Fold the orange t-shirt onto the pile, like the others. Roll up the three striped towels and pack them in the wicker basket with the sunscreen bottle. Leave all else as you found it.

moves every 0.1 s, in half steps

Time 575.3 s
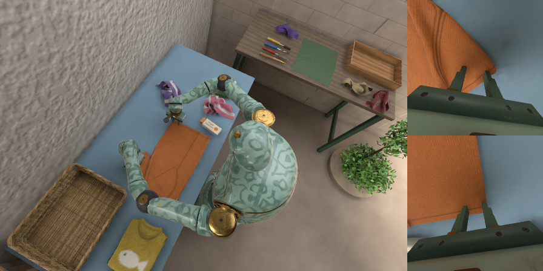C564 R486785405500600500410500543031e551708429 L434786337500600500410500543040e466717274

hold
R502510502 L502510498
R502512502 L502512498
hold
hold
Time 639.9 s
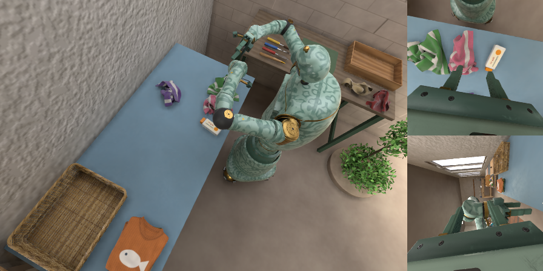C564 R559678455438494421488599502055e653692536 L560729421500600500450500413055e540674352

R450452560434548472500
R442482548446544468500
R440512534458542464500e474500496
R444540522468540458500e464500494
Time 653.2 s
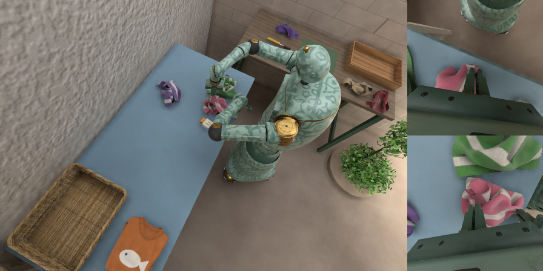C564 R545764450505600500600495491003e597700496 L580786421502600509470509405005e541716357

hold
hold
hold
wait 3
R500490500 L500488498496502500500
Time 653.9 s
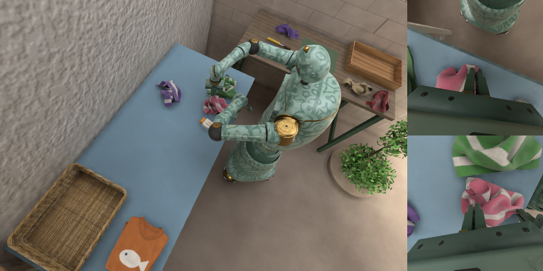C564 R545764450505600500600495491003e598700496 L580786421502600508470508405004e541716357

R500480500500500502500 L498472498494504500500
R500474500500498504500 L498464498494504502500
R500474500 L498464498494504502500
R498476502500498502500 L498466498494504502500
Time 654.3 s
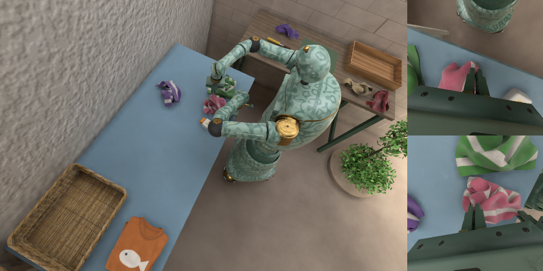C564 R544759450503600500600497492003e598697497 L579778421501600504467504406004e540710360

R498476500500498504500 L496464498494502502500
R500476500500498504500 L496464498494502502500
R500474502500498502500 L496464496496506502500
R498470506500498502500 L486456492498516502500
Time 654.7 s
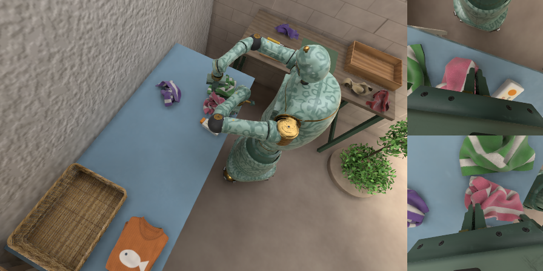C564 R544754450500600500600500494003e598694498 L578770420500600501463501407004e539702362

R496464508500498504500 L474448488498528500500
R494458510500498506500 L470444484498532500500e494470468
R494460510500498506500 L472444484498532500500
R494460510500498504500 L472444486498532500500
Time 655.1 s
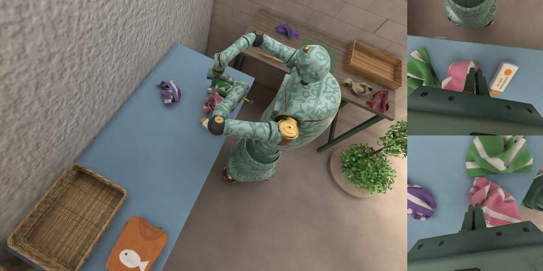C564 R543745453496600500600504495003e600690500 L572758417500600500442500418004e537695355

R496460512500496504500 L470444486500532500500
R494458512502498506500 L470444484500532500500
R494460510500498506500 L470444484500532500500
R494458510500498504500 L470444486498532500500
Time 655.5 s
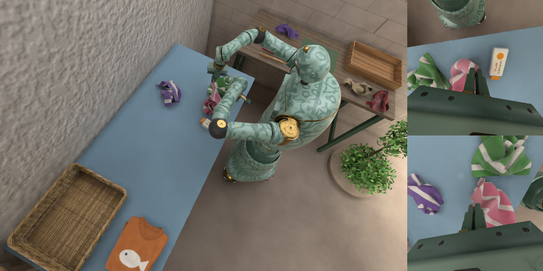C564 R541736455492600500600508497003e601685502 L565745413501600500424501435004e537688347

R496460512500498504500 L472444486498532502500
R496460510500498506500 L472444486500532502500e504480476
R494460510500498506500 L472444486500532500500e504484476
R494458510502498506500 L470444484498532500500e504480478
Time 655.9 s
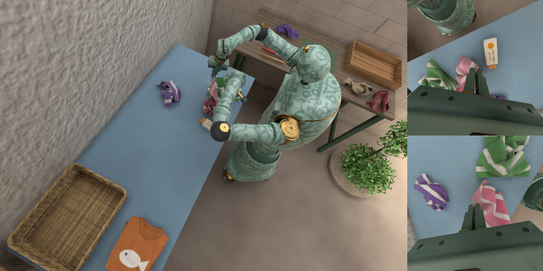C564 R540727458488599500599512499003e603680503 L558732410500600500410500456004e538683342

R496458512502498506500 L470444486498532502500
R502460510502504508500 L472448494500530508500
R510458506502512510500 L472452500500526514500
R514458504502514510500 L470454502500524516500
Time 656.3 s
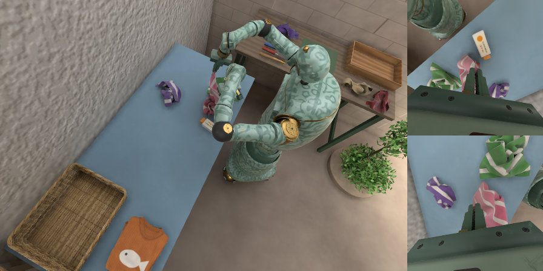C564 R541718459482598502598518494003e605675505 L551721409493600501403494476004e539678339

R514458506502514510500 L470454504500526516500
R514458506502514512500 L470454506500526518500
R514458506502514512500 L470454506502524518500
R514456506502514510500 L472454504502524516500
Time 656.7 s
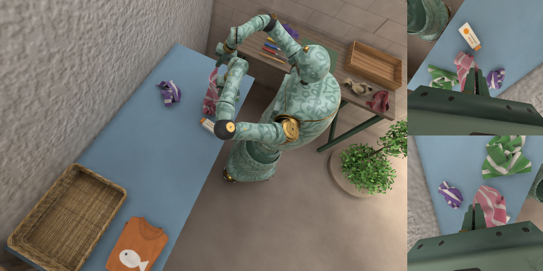C564 R544709461474596506595527484003e610668507 L545711410482598504402482495004e541673339

R514458504504514510500 L472454504500524516500
R514458506504514512500 L470454504500526518500
R514458506502514512500 L470452506502526518500e500498502
R514456506502514510500 L472452506502524518500e498504502
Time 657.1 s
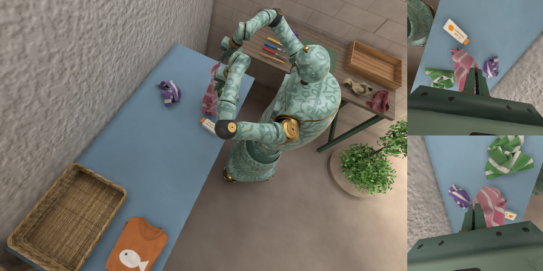C564 R547699462466593511590535474003e614661508 L538701411471595509406469514004e541671339

R514456506502514510500 L472454504502524518500e498500504
R514458506502514510500 L472454504500524516500
R514458506504514510500 L472454506500524516500
R514456506504514512500 L472454506502526518500
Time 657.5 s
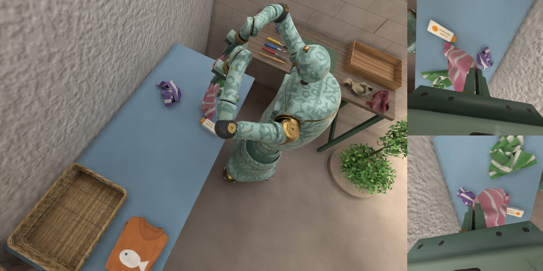C564 R549690464461590517584543466003e619654507 L531690413462591516414458531004e541671340

R512454506504512512500 L472452506502524518500e504492494
R500446508506508516500 L472442508504514520500
R486438512508504518500 L474434510508504520500
R480432512510500520500 L476432510510500520500
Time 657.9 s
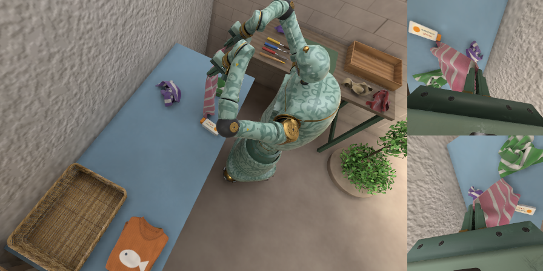C564 R549679466453585523577553464003e622648506 L526679414452585522423447537004e542668340

R478432512510500522500 L476432510512500522500
R478432512510500522500 L476434510512500522500
R478432512510500522500 L476432510510500522500e500496516
R478430512510500522500 L474432510510500522500e498500522
